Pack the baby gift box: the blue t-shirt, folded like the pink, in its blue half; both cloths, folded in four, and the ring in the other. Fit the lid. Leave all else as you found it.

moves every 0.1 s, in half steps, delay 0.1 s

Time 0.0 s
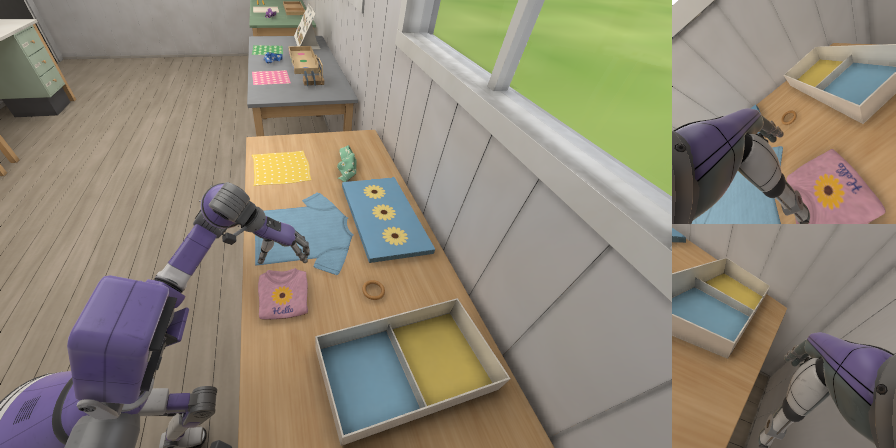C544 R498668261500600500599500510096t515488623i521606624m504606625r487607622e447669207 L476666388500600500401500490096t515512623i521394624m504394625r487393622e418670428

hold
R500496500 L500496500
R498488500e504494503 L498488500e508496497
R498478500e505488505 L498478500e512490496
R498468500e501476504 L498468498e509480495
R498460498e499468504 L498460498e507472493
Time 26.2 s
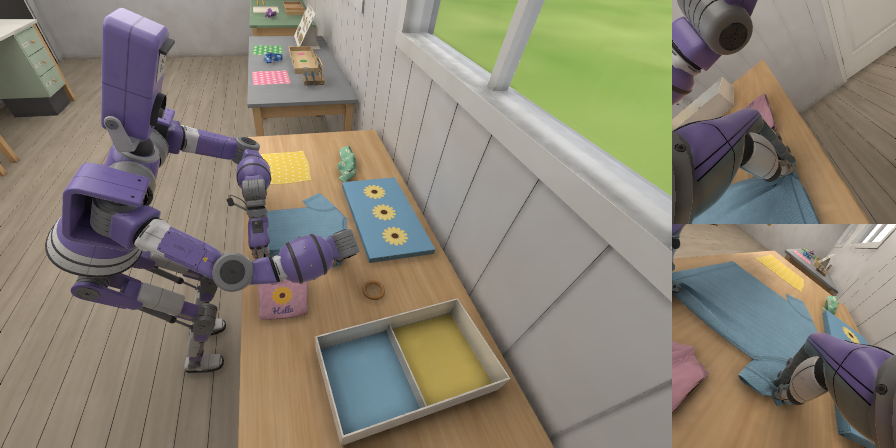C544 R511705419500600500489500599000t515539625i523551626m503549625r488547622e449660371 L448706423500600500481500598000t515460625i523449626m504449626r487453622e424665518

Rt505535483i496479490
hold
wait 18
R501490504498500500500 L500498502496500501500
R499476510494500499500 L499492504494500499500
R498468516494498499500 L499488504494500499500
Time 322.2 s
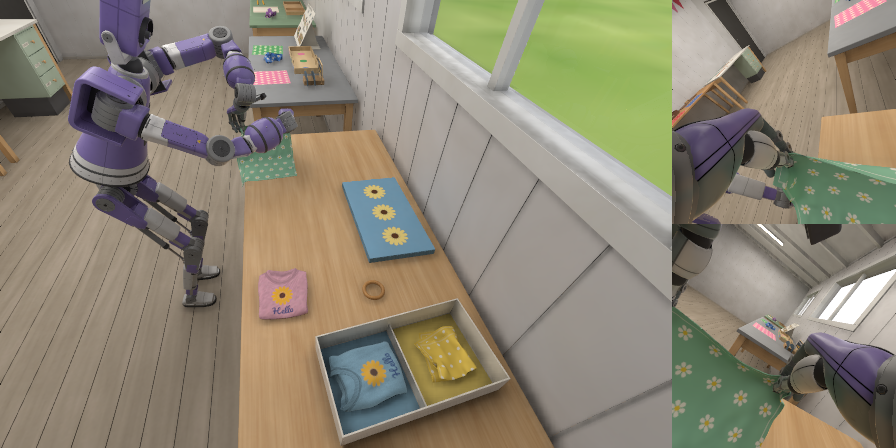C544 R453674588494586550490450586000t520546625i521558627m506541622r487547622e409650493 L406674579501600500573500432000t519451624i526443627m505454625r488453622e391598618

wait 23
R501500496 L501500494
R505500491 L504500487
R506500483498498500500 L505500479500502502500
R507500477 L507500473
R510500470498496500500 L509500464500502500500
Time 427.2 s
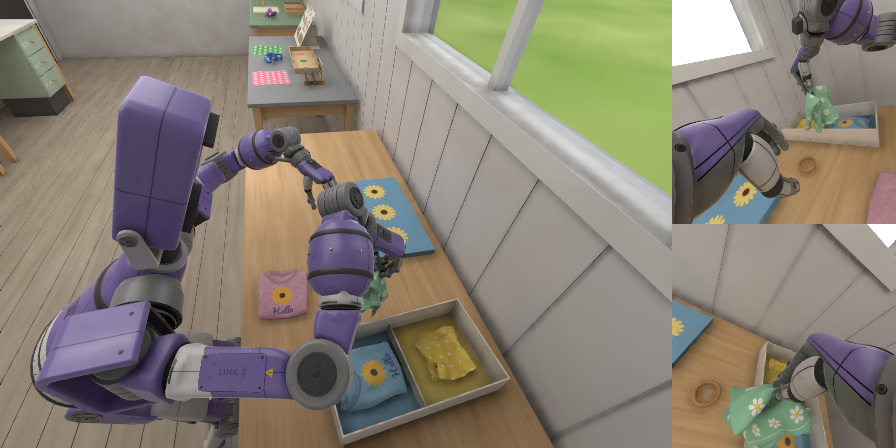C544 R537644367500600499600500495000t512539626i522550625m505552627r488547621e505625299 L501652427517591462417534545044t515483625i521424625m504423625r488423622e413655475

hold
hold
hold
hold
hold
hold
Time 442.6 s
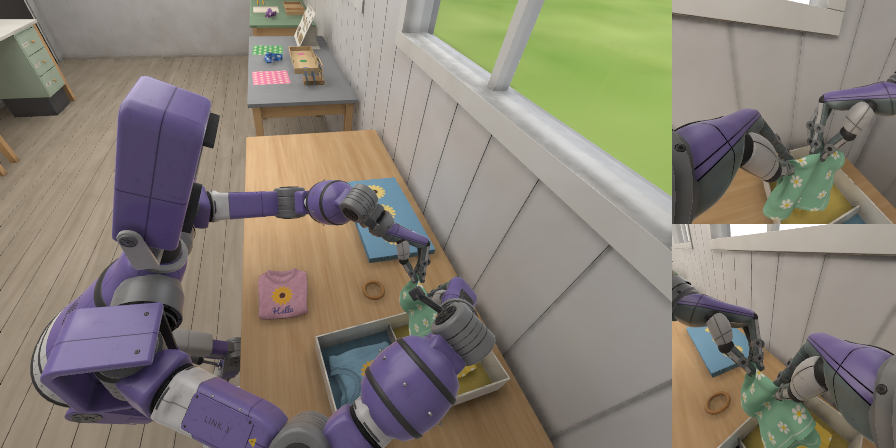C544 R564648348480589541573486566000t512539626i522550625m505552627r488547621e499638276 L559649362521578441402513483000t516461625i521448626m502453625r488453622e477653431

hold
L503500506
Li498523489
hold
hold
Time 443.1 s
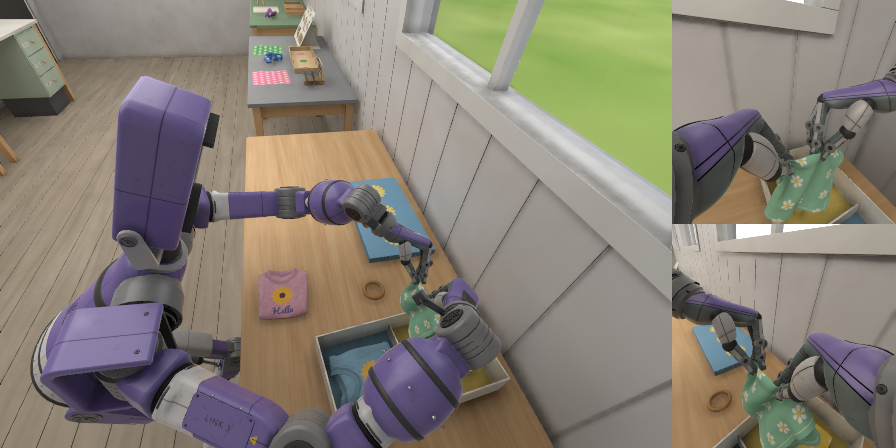C544 R565648347479589540571486568000t512539626i522550626m505552627r488547621e500638276 L560649361520578441402514485000t516461625i521448626m502453625r488453622e477653430

hold
hold
L499500506500500500500
hold
L501500506
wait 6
R507502495497498496500 L506502503504498497500
R515504492496496488500 L514502498505498495500
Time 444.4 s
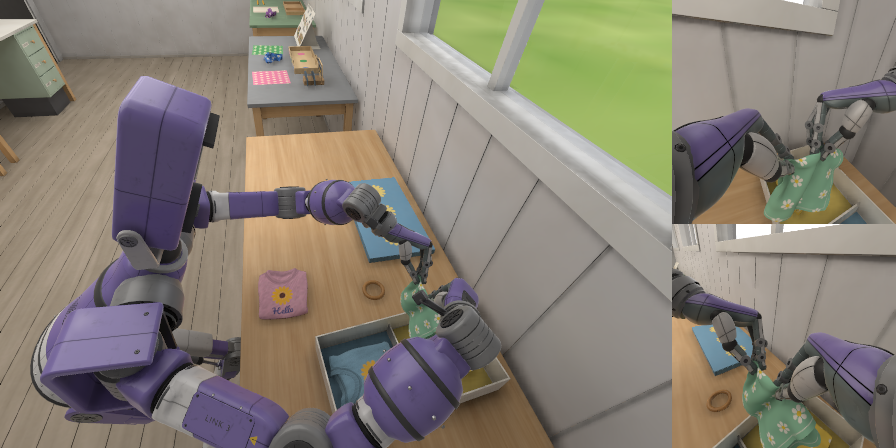C544 R565648347479589540571486568000t512539626i522550626m505552627r488547621e500638276 L560648362520578441402514486000t516461625i521447626m502453625r488453622e477653431

R525506489495496480500 L525504493509500491500
R530510486493496475500 L533508490513500488500
R536512485492494471500 L539510487516498486500
R540514485494494469500e500502498 L544512484516498486500e512486472
R542516484496496470500 L544514484514498486500
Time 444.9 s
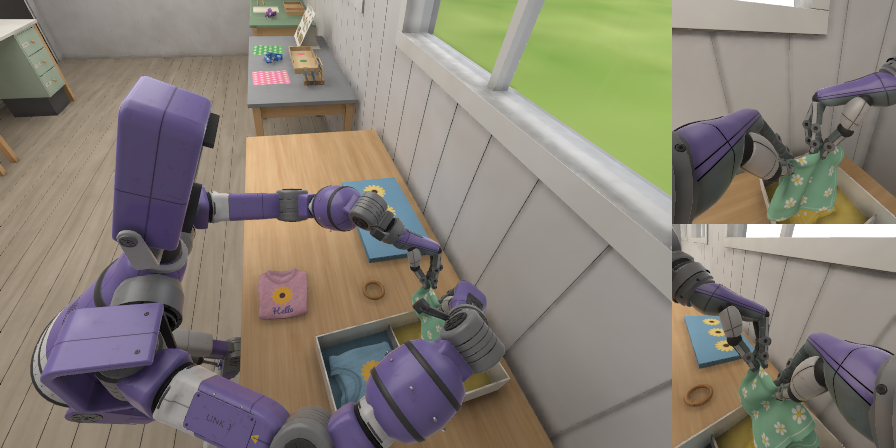C544 R571650344494593536565477572000t512539626i522550626m505552627r488547621e500639277 L567650359527581448404523487000t516461625i521447626m502453625r488453622e480651426

R541516487497498474500 L541514489513498488500
R535516491498498482500 L537514493509498491500
R533518494498500488500 L536516497507498493500
R532520498499500492500 L532518500
R530520500 L531518504
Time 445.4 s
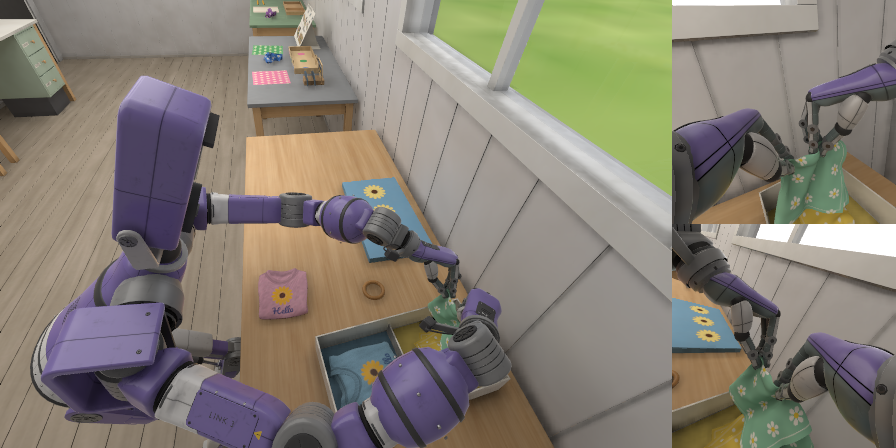C544 R582654342511593534557466575000t512539626i522550626m505552626r488547621e501640279 L578654356534583457406533490000t516461625i521448626m502453625r488453622e482649418

R528518500 L529518504
R526520501 L527518505
R524520501 L523520505
R522520501 L523520505
R520518501 L519520506
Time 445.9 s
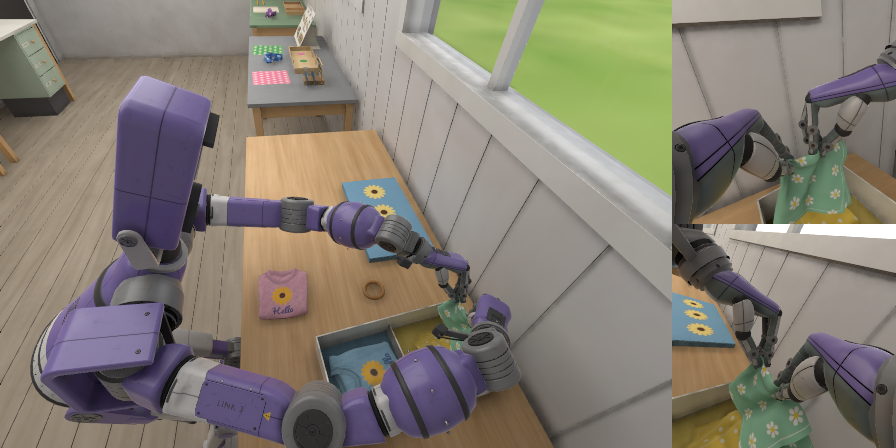C544 R589659342512593534557465575000t512539626i522550626m505552626r488547621e503640288 L585659356535583457406534490000t516461625i521448626m502453625r488453622e484648412

R516518500 L515516506
R510514501 L511512507
R506510501 L507508505
L503504504
hold
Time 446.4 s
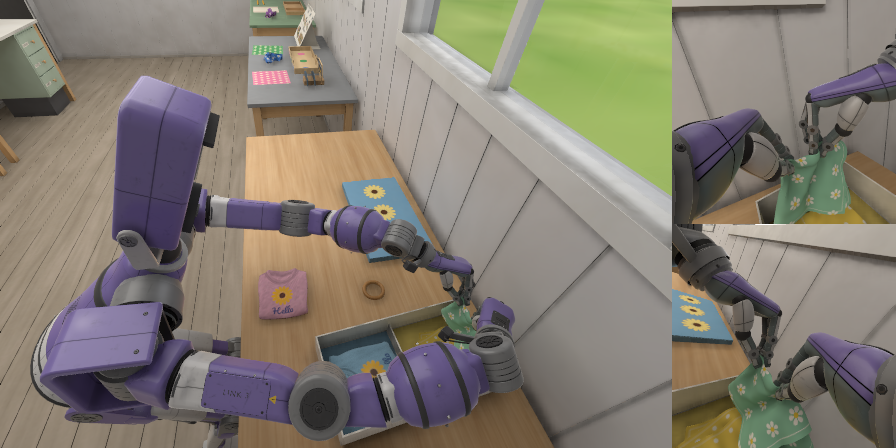C544 R593663343512593534557465575000t512539626i522550626m505552626r488547621e504638294 L589663357535583457407534490000t516461625i521448626m502453625r488453622e484648409

hold
hold
hold
hold
hold
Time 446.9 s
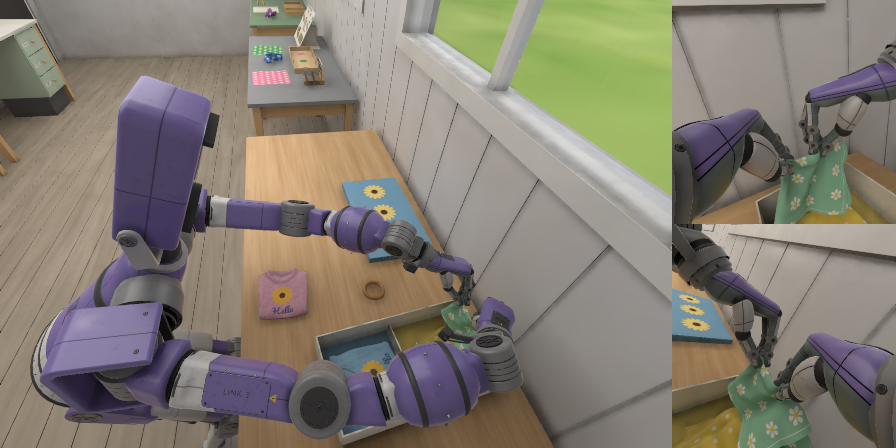C544 R593663343512593534557465575000t512539626i522550626m505552626r488547621e504638294 L589663357535583457407534490000t516461625i521448626m502453625r488453622e484648409

hold
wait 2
L500500502
R504500497499500496500 L504500503501500496500
R508502499501500490500 L507502505503500490500
R512504502504500483500 L511504507506500485500
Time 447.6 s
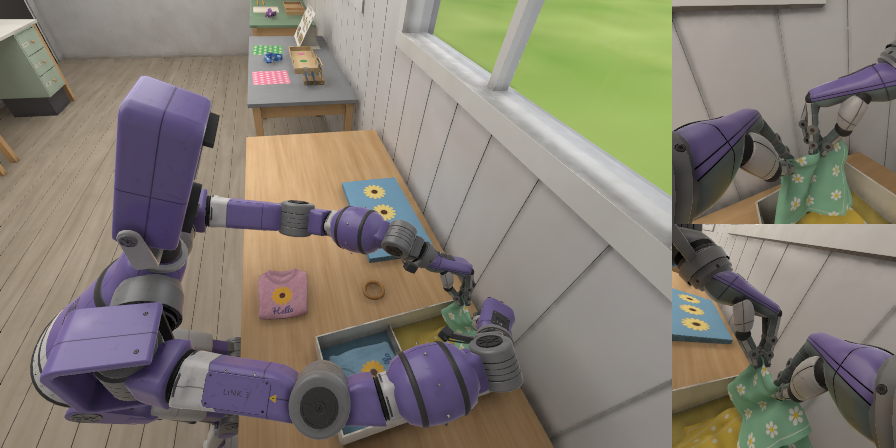C544 R593663343513593534556465575000t512539626i522550626m505552626r488547621e504638294 L589663357536583457407535490000t516461625i521448626m502453625r488453622e484649409

R516506502505498479500 L515504508507500479500
R518504502507498477500 L517504508507498477500
R519506504507500477500 L517506508507498477500
R517504504507502477500 L519506508507500479500
R517506504507502479500 L519504508505500479500
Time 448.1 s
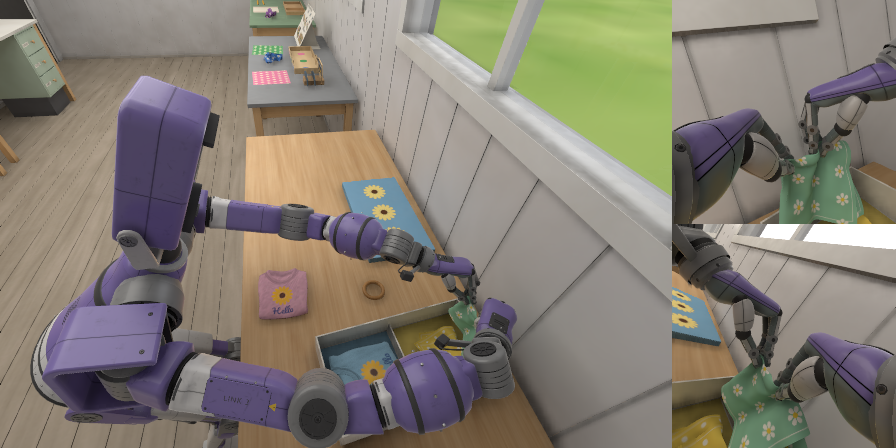C544 R598664344529588538548452573000t512539626i522550626m505552626r488547621e504644292 L594664358551578462415552492000t516460625i521448626m502453625r488453622e483653409

R514504502506500481500 L515502508504498481500
R512504502504500485500 L509504507504498485500
L505502505503500492500
hold
hold
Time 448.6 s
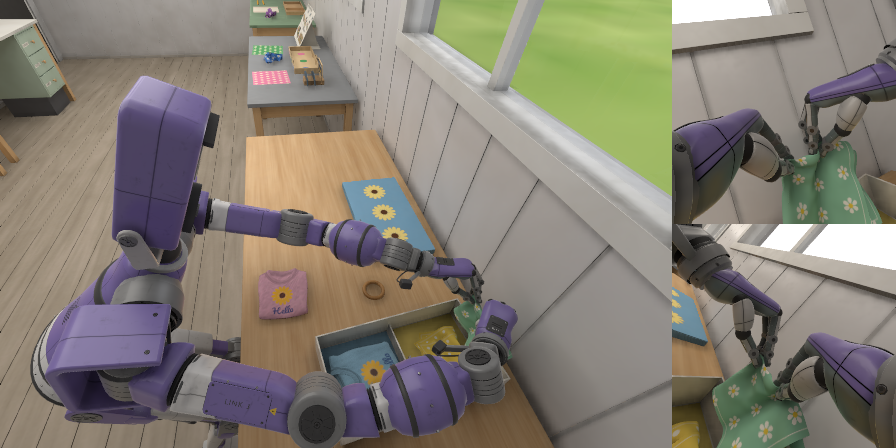C544 R602664345541581542542442570000t512539626i522550626m505552626r488547621e503648293 L597665359561571465423563495000t516461625i521448626m502453625r488453622e482656408

hold
hold
hold
hold
hold
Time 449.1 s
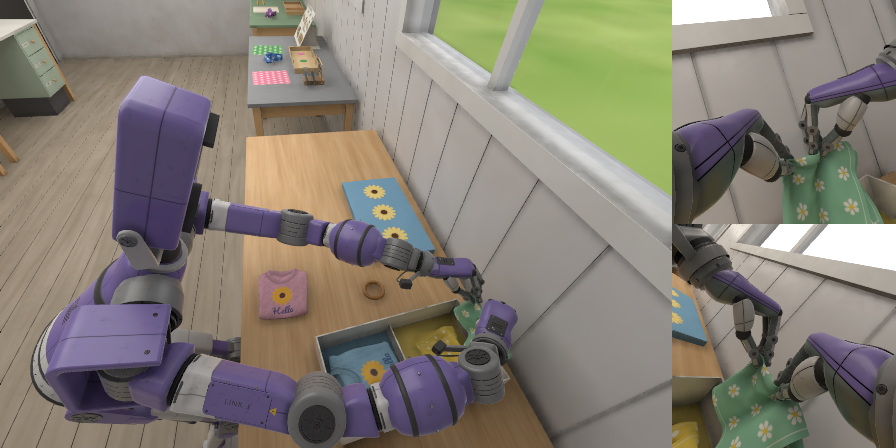C544 R602664345541581542541442570000t512539626i522550626m505552626r488547621e503648293 L597664359561571465423564495000t516461625i521448626m502453625r488453622e483656408

hold
hold
hold
hold
hold
